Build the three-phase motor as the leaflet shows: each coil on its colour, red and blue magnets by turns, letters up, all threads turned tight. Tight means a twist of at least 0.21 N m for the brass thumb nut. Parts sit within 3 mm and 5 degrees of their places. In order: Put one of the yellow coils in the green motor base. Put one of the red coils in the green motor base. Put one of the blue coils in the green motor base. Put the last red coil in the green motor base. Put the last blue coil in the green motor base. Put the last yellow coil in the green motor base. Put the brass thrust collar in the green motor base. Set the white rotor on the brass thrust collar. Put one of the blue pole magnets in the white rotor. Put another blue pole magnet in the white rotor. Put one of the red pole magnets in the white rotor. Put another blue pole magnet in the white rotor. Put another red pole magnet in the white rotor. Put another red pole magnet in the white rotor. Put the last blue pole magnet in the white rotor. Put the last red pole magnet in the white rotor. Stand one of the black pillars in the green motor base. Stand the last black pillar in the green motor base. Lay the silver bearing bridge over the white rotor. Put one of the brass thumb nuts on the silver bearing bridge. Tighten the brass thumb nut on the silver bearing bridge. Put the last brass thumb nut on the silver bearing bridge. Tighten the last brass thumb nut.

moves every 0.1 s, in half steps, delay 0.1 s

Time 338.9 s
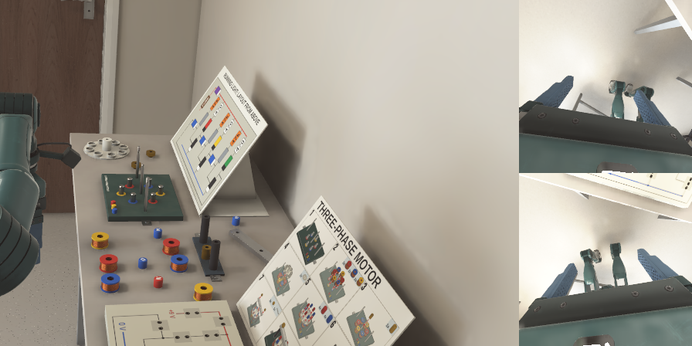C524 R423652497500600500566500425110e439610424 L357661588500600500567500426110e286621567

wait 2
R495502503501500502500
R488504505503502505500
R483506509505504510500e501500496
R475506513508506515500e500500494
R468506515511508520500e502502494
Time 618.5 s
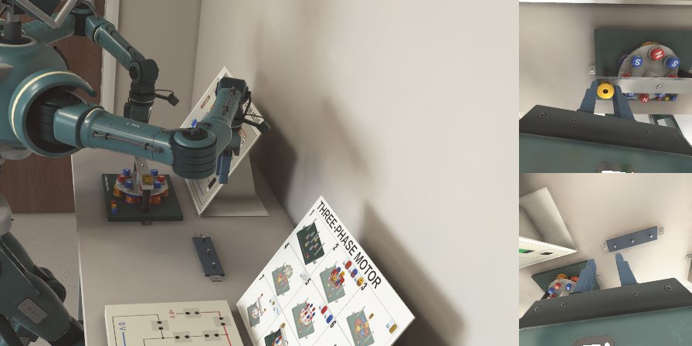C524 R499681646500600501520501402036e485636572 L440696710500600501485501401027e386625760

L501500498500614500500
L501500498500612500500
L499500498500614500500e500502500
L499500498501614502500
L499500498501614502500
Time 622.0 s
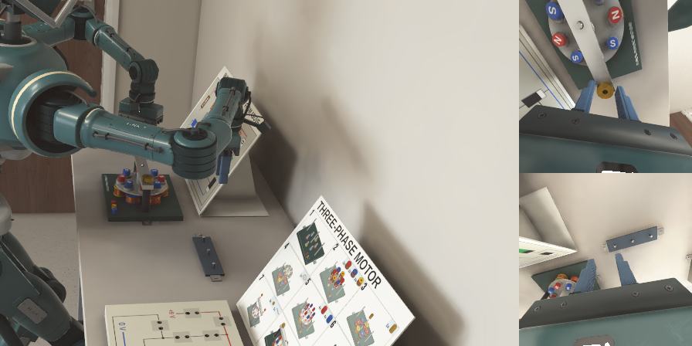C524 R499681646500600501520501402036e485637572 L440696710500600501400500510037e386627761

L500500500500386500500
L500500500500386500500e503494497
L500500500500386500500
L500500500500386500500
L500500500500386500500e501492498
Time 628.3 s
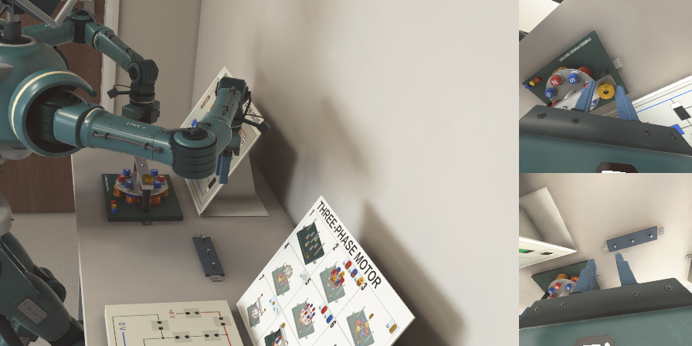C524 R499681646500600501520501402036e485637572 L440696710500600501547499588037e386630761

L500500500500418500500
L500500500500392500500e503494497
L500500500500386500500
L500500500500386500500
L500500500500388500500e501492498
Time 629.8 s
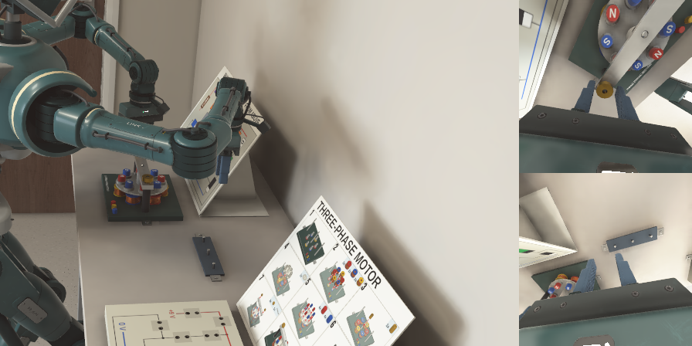C524 R499681646500600501520501402036e485637572 L440696710500600501434500425037e386626760

L500500500501386498500
L500500500500386500500e501492498
L500500500500386500500
L500500500500386500500
L500500500501386498500e501490498
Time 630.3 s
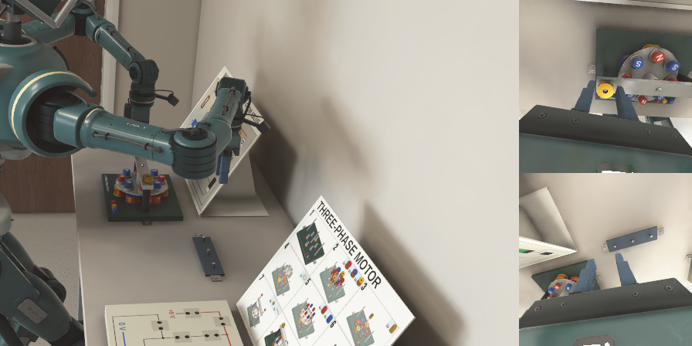C524 R499681646500600501520501402036e485637572 L440696710500600501532501405037e387624760

L500500500501388498500
L501500498501388498500e501490498
L500500500498386499500
L500500500498386499500e499488498
L500500500500388500500
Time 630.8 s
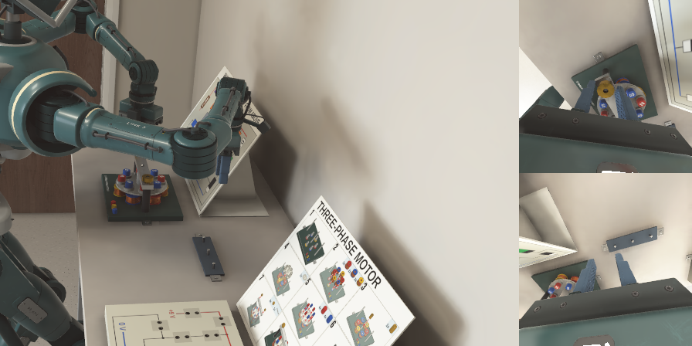C524 R499681646500600501520501402036e485637572 L440696710500600501598500480037e387622759

L500500500500424500500
L499502502500468500500
hold
hold
L501500498500502500463
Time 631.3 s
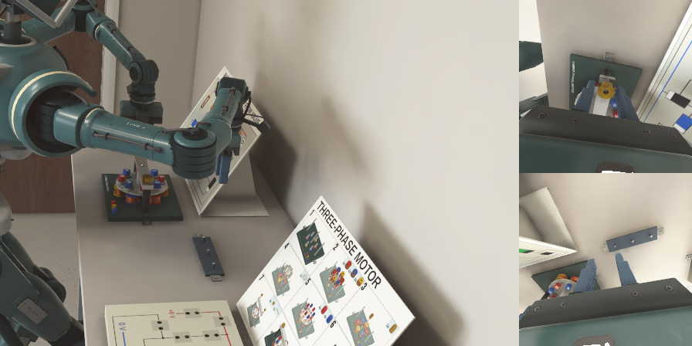C524 R499681646500600501520501402036e485637572 L440697710500600501597500525037e387621759

hold
L500500500
hold
L498500499500502500500
L498500499500538500500
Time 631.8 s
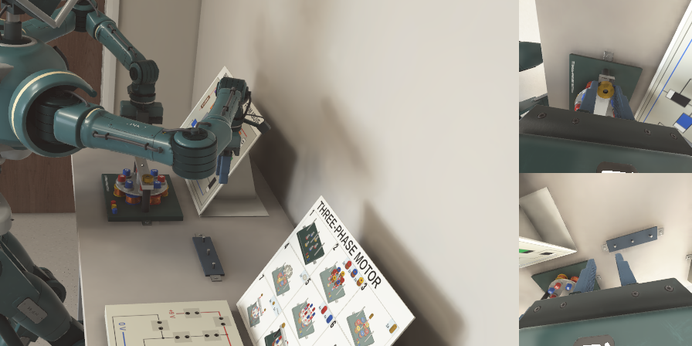C524 R499681646500600501520501402036e485637572 L440697710500600501597500524027e387621759

L498500499500582500500e499504502
L498500499500606500500
L498500499500614500500
L498500499500616500500e497506503
L500500500500614500500
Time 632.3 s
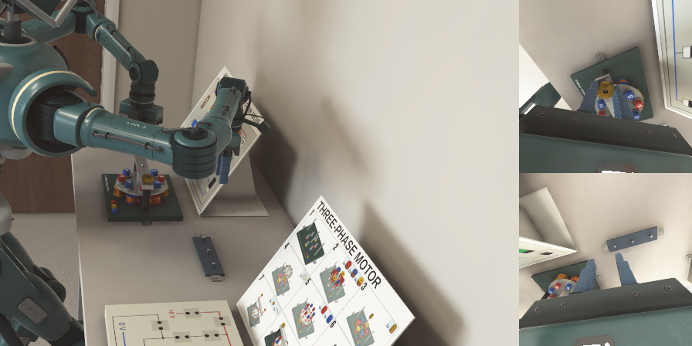C524 R499681646500600501520501402036e485636572 L440697710500600501585500447027e386623760

L500500500501614502500
L500500500501614502500
L500500500500614500500e500504500
L500500500500614500500
L501500498500614500500
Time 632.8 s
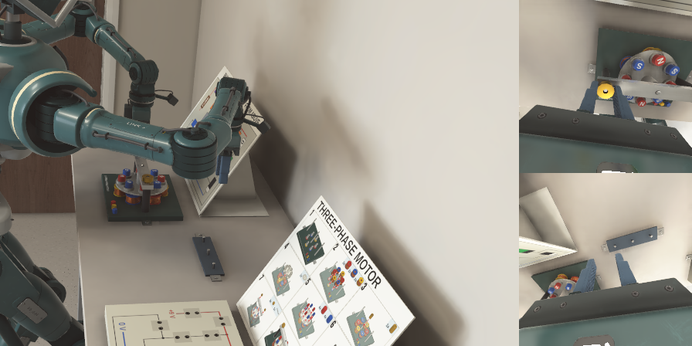C524 R499681646500600501520501402036e485637572 L440697710500600501496501400027e386625760

L501500498500614500500
L501500498500614500500e502502499
L499498498502614501500
L499498498502614501500
L499498498499614502500
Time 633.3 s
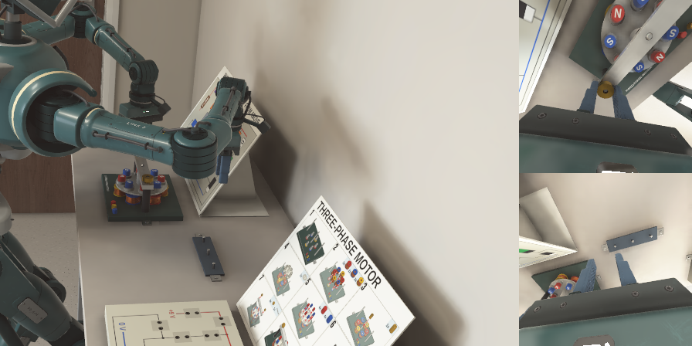C524 R499681646500600501520501402036e485636572 L440697711500600501412501453027e386627760

L499498498499614502500e502504499
L499498498499614502500
L499498498499614502500
L499498498499614502500e502504499
L499498498499614502500
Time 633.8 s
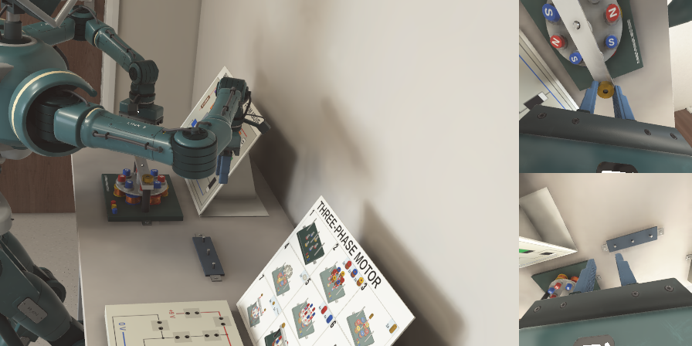C524 R499681646500600501520501402036e485636572 L440697711501600501415500553027e386629761

L497498497501614502500
L497498497501614502500e502500499
L497498497501614502500
L496498499501614502500
L496498499499612502500e500502500
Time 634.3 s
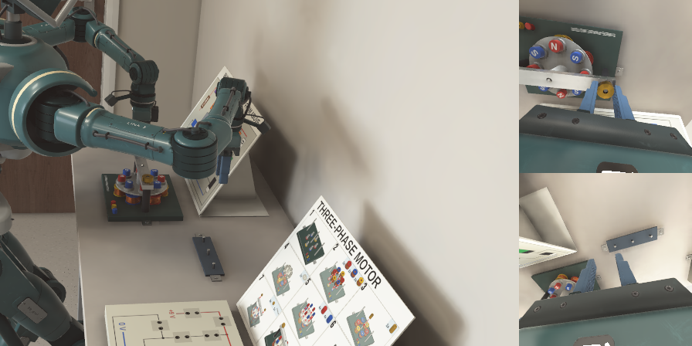C524 R499681646500600501520501402036e485636572 L440697710500600501504499600027e386630761

L498498499500576500500
L498498499500532500500
hold
hold
L498498499500500500510
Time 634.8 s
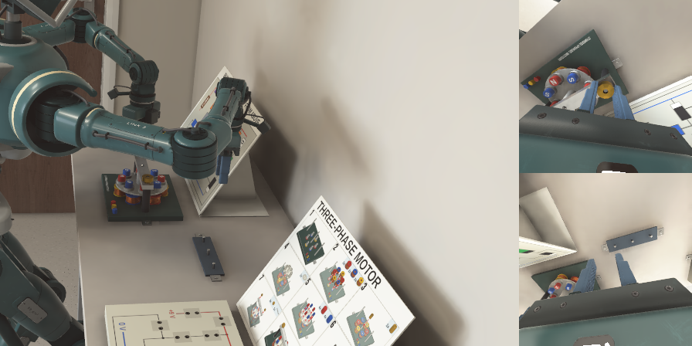C524 R499681646500600501520501402036e485636572 L440697710500600501547499588027e386630761

hold
hold
hold
L500500500500496500500
L500500500500462500500
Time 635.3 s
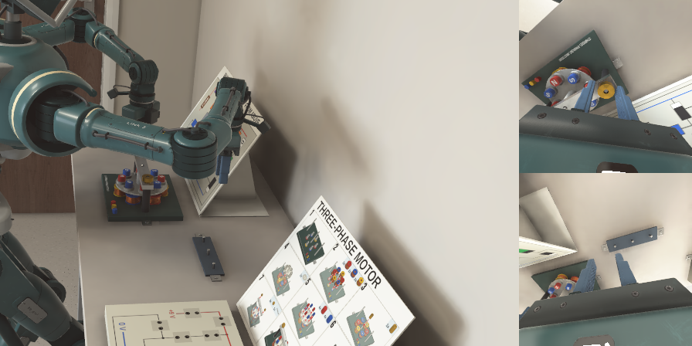C524 R499681646500600501520501402036e485636572 L440697710500600501546499589037e386630761

L500500500500418500500
L500500500500392500500e503492497
L500500500500386500500
L500500500500386500500
L500500500500386500500e501492498
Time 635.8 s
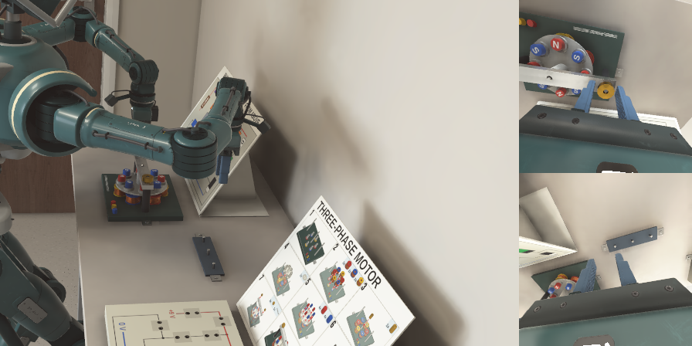C524 R499681646500600501520501402036e485636572 L440697710500600501459499591037e386629761

L500500500500386500500
L500500500501386498500
L500500500501386498500
L500500500500386500500e503492497
L500500500500386500500
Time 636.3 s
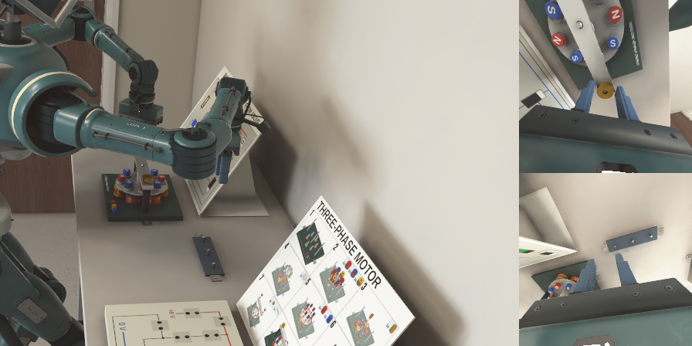C524 R499681646500600501520501402036e485637572 L440697710500600501400500509037e386628761

L500500500500388500500
L498500499500386500500e501492498
L500500500500386500500
L500500500500388500500
L500500500501388498500e501492498
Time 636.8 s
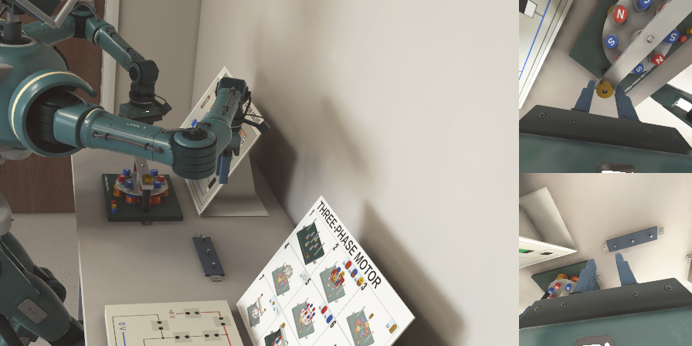C524 R499681646500600501520501402036e485637572 L440697710500600501442501419037e386626760

L500500500501386498500
L501498498500386500500
L500500500500386500500e501490498
L500500500500386500500
L500500500501386498500
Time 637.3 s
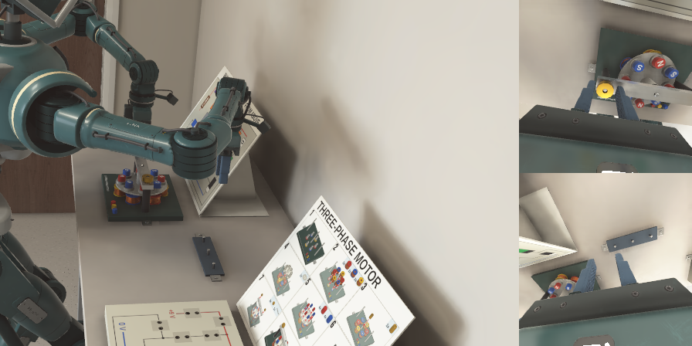C524 R499681646500600501520501402036e485637572 L440697710499600501542501409037e387624759

L500500500501386498500e498490499
L500500500501386498500
L500500500498386499500
L500500500498386499500e498490499
L499500502500390500500
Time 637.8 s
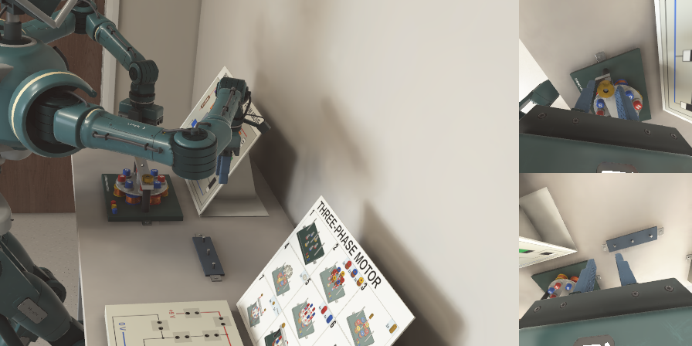C524 R499681646500600501520501402036e485637572 L440697710500600501600500491037e387622759

L500500500500424500500
L500502500500468500500
hold
hold
L500500500500502500463
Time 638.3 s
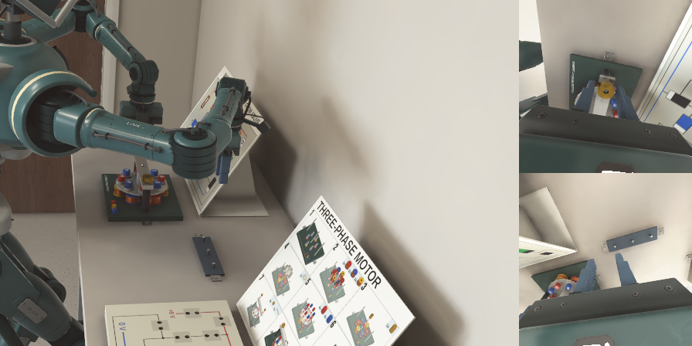C524 R499681646500600501520501402036e485637572 L440697710500600501597500525037e387621759

hold
hold
hold
L498500499500502500500
L498500499500536500500
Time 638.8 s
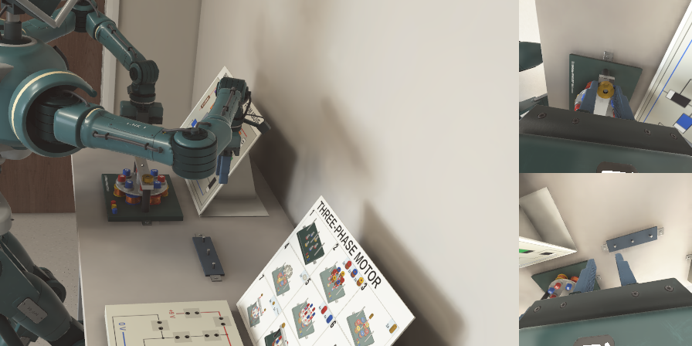C524 R499681646500600501520501402036e485637572 L440697710500600501597500524028e387621759

L498500499500582500500e500502500
L498500499500606500500
L498500499500612500500
L498500499500612500500
L498500499500614500500e502506499
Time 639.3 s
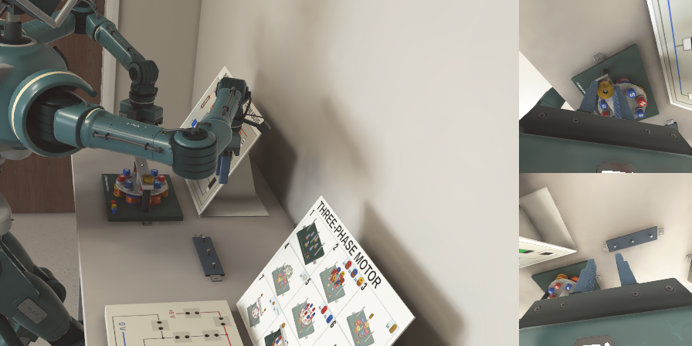C524 R499681646500600501520501402036e485637572 L440697710500600501580500440027e386624760

L498500499501614502500
L498500499501612502500
L498500499499612502500e502504499
L498500499500614500500
L498500499502612501500
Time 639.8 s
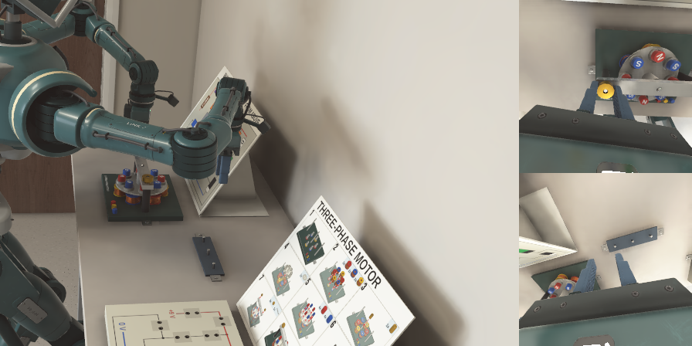C524 R499681646500600501520501402036e485636572 L440697710500600501489501401027e386625760

L499500498502612501500
L499500498501612502500e502506501
L499500498501612502500
L499500498500612500500e500502500
L499500498499612502500
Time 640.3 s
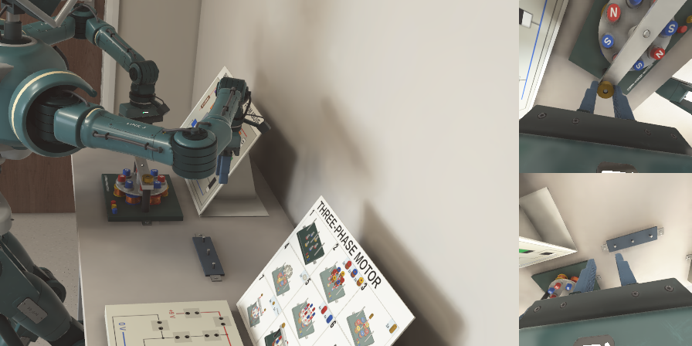C524 R499681646500600501520501402036e485637572 L440697710500600501409501458027e386627760

L499500498499612502500
L499500498499614502500e499504502
L499500498499614502500
L499500498499610502500
L499500498499584502500
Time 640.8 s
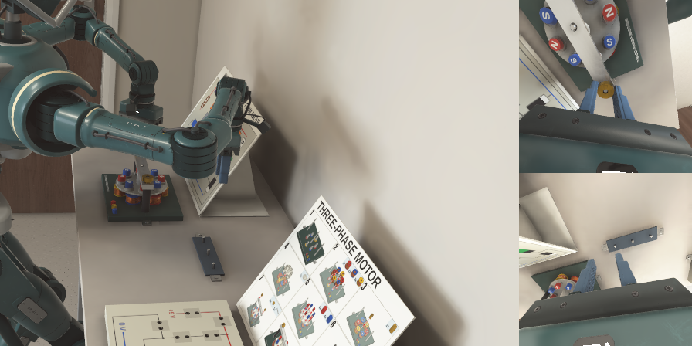C524 R499681646500600501520501402036e485636572 L440697710501600501417500556027e386629761

L499498498499552502500
L499498498501534502500
L499498498501528502500e506494495
L499498498499518502500
hold
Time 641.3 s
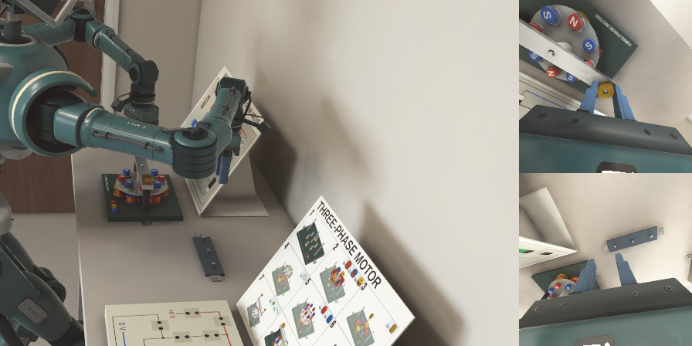C524 R499681646500600501520501402036e485637572 L440697710500600501441499581027e386629761

hold
L499498498500512500500
L499498498500526500500
L499498498500530500500
L499498498500528500500
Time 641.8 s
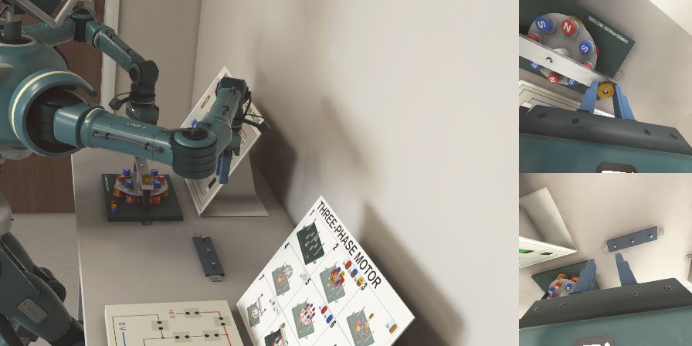C524 R499681646500600501520501402036e485636572 L440697710500600501454499589027e386629761

L498498499500518500500
hold
hold
L499498498500508500500
L499498498500516500500
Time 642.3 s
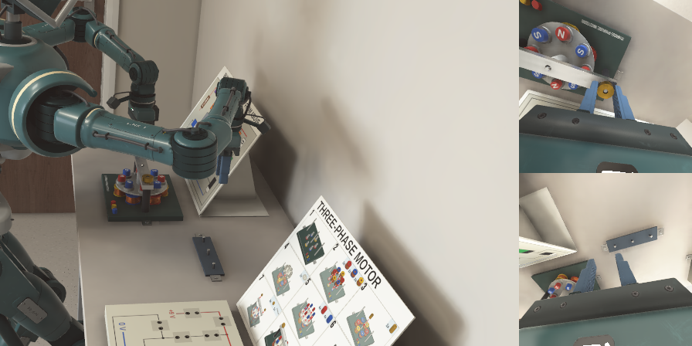C524 R499681646500600501520501402036e485636572 L440697710500600501463499593027e386629761

L499498498500518500500
L498498499500516500500
L498498499500512500500
hold
hold
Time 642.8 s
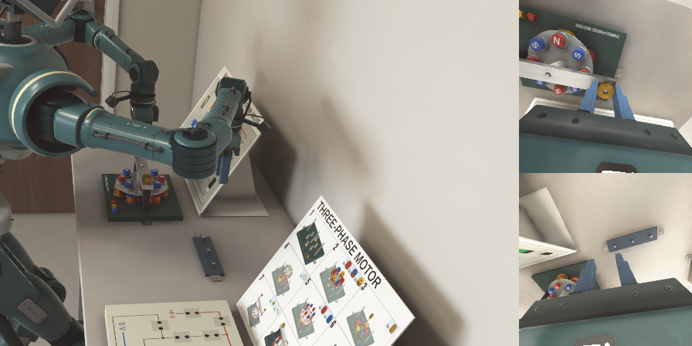C524 R499681646500600501520501402036e485636572 L440697710500600501473499596027e386630761

L500500500500500500500
hold
hold
hold
L500500500500500500517
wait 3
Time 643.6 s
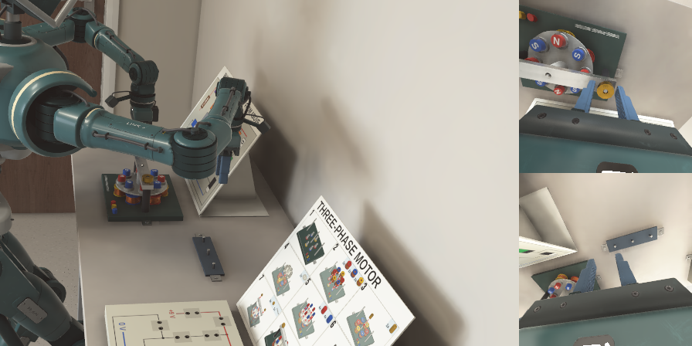C524 R499681646500600501520501402036e485636572 L440697710500600501473499596045e386630761

L500500500500496500500
L498500499500466500500
L498498499500426500500
L500498500500402500500e503494497
L500500500500396500500
